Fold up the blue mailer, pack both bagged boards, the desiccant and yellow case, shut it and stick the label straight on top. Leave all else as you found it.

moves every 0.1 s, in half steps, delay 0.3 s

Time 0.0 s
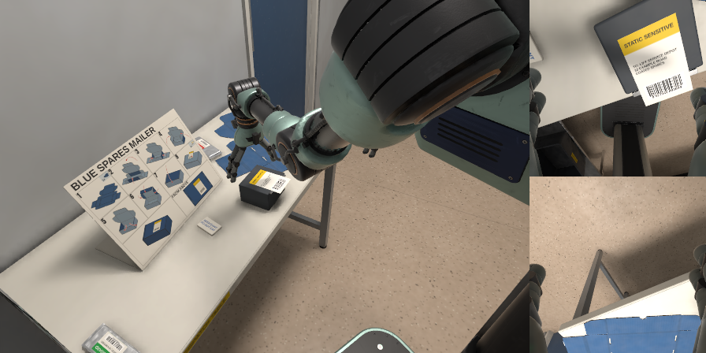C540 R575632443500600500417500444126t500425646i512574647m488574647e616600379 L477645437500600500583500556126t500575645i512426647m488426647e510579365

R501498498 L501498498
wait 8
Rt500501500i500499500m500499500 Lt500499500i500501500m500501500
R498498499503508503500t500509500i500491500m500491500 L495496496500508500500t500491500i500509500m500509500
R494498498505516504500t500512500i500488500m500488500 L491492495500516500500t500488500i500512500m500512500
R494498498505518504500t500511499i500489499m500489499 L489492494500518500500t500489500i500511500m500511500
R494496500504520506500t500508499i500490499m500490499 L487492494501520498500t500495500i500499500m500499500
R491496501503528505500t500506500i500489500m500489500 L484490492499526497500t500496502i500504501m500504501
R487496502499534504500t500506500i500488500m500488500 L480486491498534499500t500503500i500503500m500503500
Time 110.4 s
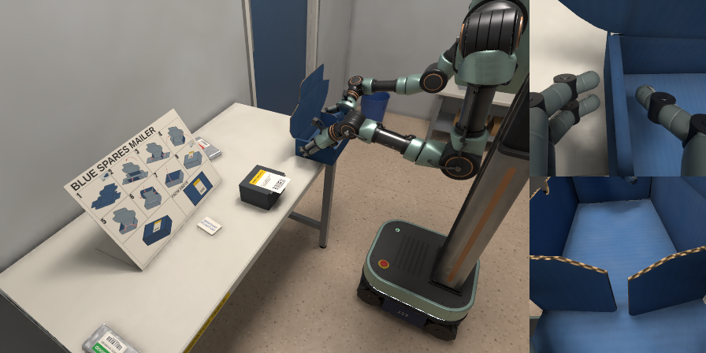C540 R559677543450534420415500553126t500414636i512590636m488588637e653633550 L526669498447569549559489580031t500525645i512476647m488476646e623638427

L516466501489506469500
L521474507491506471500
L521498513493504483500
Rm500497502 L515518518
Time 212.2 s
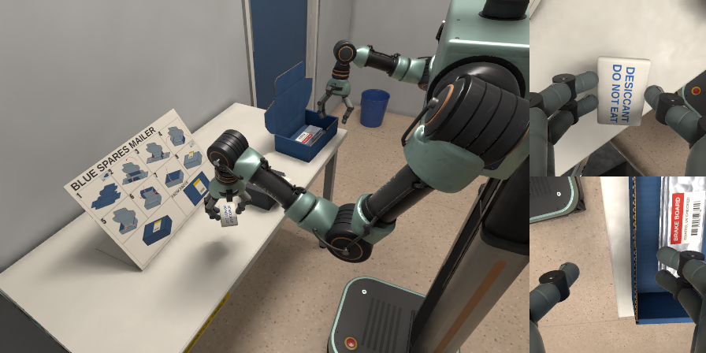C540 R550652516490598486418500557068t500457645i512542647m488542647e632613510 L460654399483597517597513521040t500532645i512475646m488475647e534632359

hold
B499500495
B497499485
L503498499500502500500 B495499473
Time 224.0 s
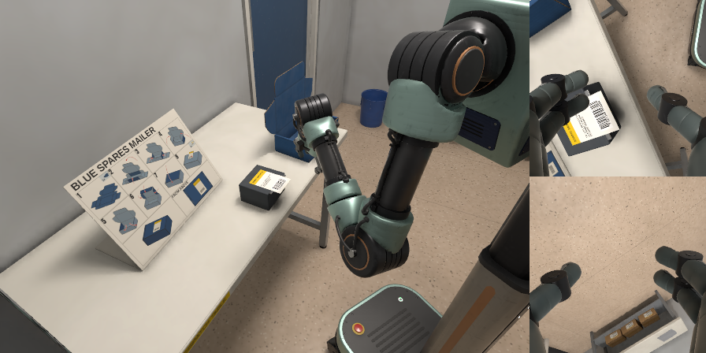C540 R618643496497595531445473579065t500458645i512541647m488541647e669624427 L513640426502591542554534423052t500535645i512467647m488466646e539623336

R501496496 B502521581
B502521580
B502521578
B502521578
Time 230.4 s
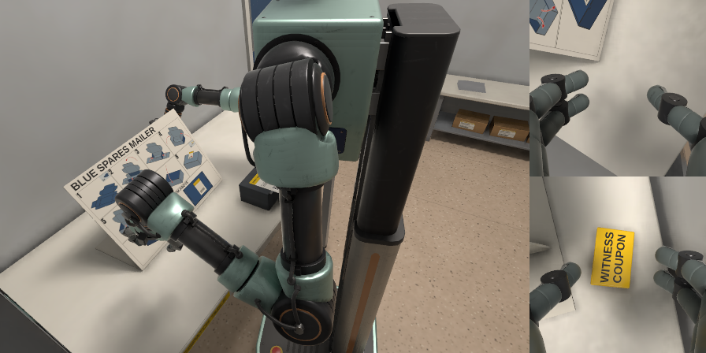C540 R384669488457582463424489564065t500458645i512541647m488541647e484610484 L424640364473591532592534481052t500535645i512467647m488466646e505622316

hold
hold
R496520492500498500500t500503500i500498500m500498500
R490542486500496500500t500506500i500495500m500495500
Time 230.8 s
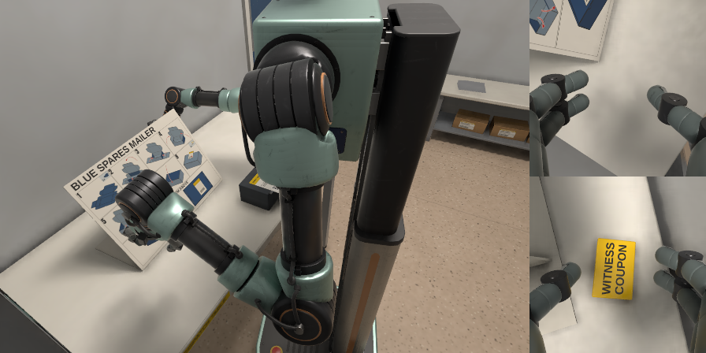C540 R384669488456582463424489564065t500458645i512541647m488541647e484610484 L424640365473591532592534481052t500535645i512467647m488466646e505622316

R490544486t500502500i500498500m500498500
R494534492502498501500t500499500
R499526496i500501500m500501500
R503520499i500501500m500501500
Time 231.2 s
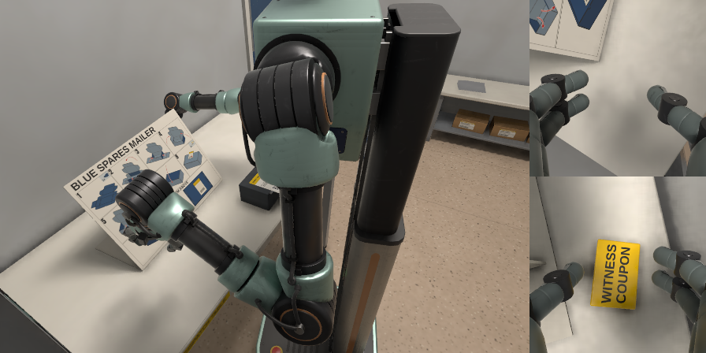C540 R382677486457582462423489563058t500462645i512538647m488538647e479608482 L424640364473591532592534481052t500535645i512467647m488466646e505622316

R504510501
hold
hold
hold
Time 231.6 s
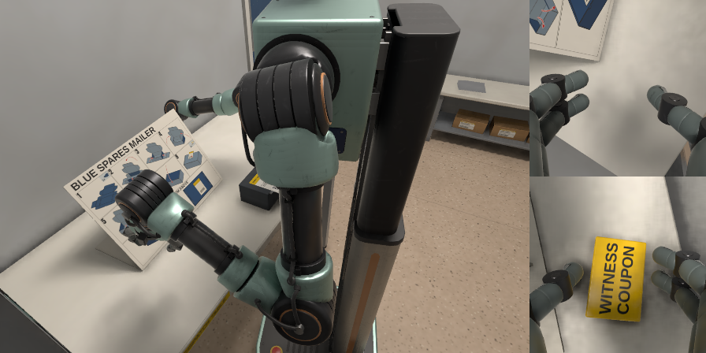C540 R382681486457582462422489562061t500460645i512538647m488538647e477606482 L424640364473591532592534481052t500535645i512467647m488466646e505622316

R502502501t500504501i500496500m500496500
R501502503t500505501i500495500m500495500
Ri500495500m500495500
Rt500505500i500495500m500495500
R502502501t500505500i500495500m500495500
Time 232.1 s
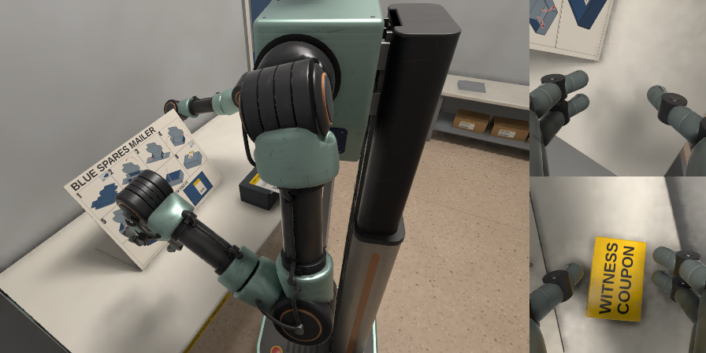C540 R382681486458582461422489562057t500461646i512536647m488536647e476606482 L424640364473591532592534481052t500535645i512467647m488466646e505622316

Rt500505500i500495500m500495500
Rt500505500i500495500m500495500
Rt500505500i500495500m500495500
Rt500501500i500495500m500500499
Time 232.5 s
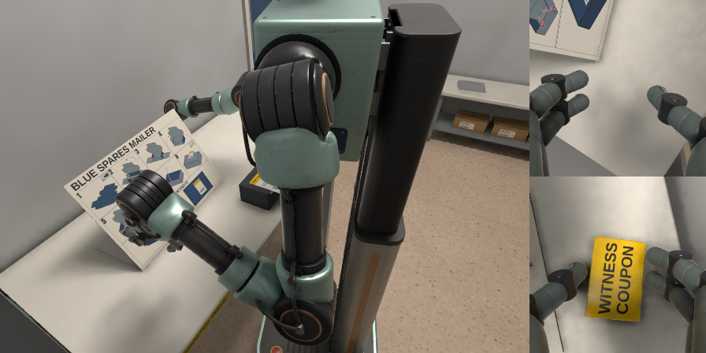C540 R381681486458582461422489562048t500465646i512530647m488530647e476606482 L424640364473591532592534481052t500535645i512467647m488466646e505622316

Ri500495500
Ri500495500
Ri500495500
Ri500495500m500501501
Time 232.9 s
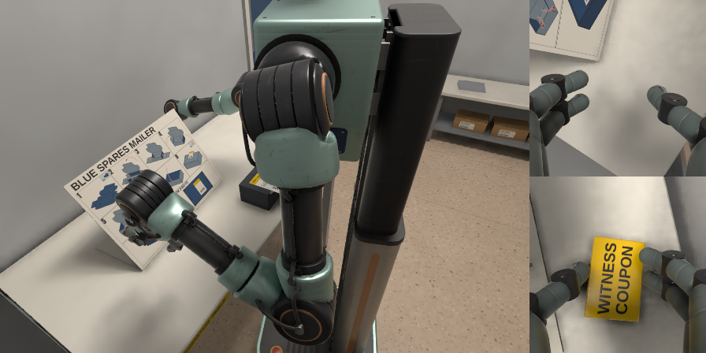C540 R381681486458582462422489562044t500466646i512524647m488530646e476606482 L424640364473591532592534481052t500535645i512467647m488466646e505622316

Ri500495500
Ri500495500
R504498501i500494500
R504494501i500494500
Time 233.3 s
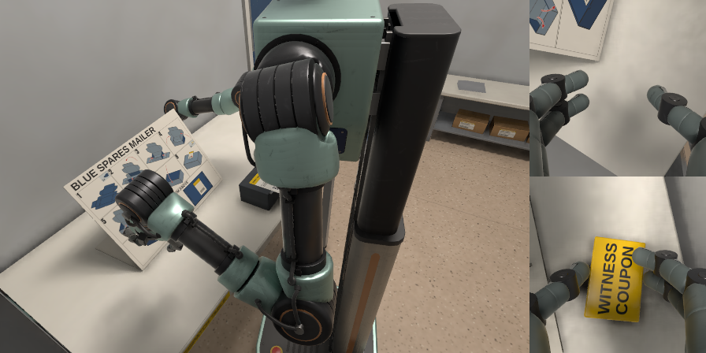C540 R381681486458582462422489562042t500466646i512518647m488532647e476606482 L424640364473591532592534481052t500535645i512467647m488466646e505622316

R502490501i500494500
R502488501i500494500
R503486499i500494500
R503484499i500494500
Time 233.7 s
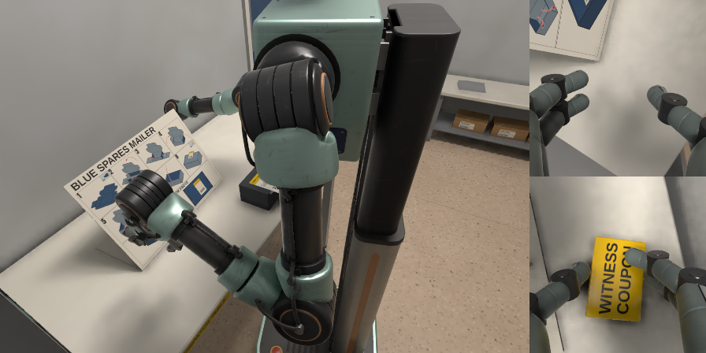C540 R381680486458582462422489562038t500467646i512513647m488532647e477607482 L424640364473591532592534481052t500535645i512467647m488466646e505622316

R503482499t500505499i500497498m500496499
R502482501t500511498i500494497m500491498
R502488501t500505500i500499500m500495500
R503494499t500504500m500496500
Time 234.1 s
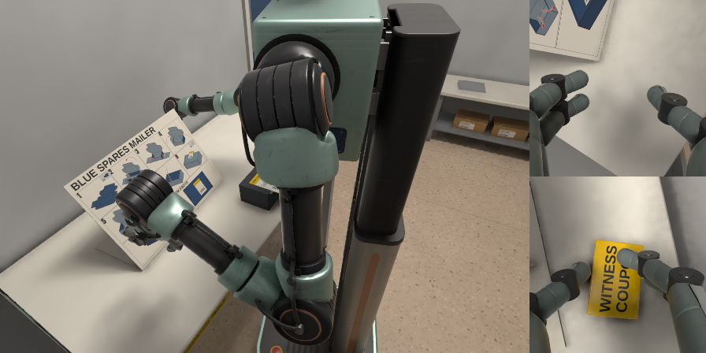C540 R382677486457582462422488562033t500468646i512505647m488531647e479608482 L424640364473591532592534481052t500535645i512467647m488466646e505622316

Rt500503501m500496501
Rt500504500m500496500
Rt500504500m500495500
Rt500505500m500495500
